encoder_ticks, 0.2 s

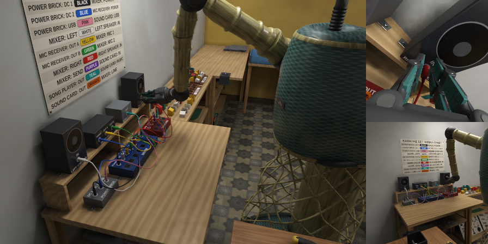R joints 123 -2 -19 124 -159 -64 -22, 722 -492 181, 76 -56 -31, -31 -75 59, 21. Torso joints 667. Base. Camera 736 912 762, -14 -87 -46, -99 15 2
3451,2023,1827,3459,238,1324,1801,21,667,0,0,2048

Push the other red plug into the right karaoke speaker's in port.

3468,2005,1842,3515,252,1292,1810,32,667,0,0,2048
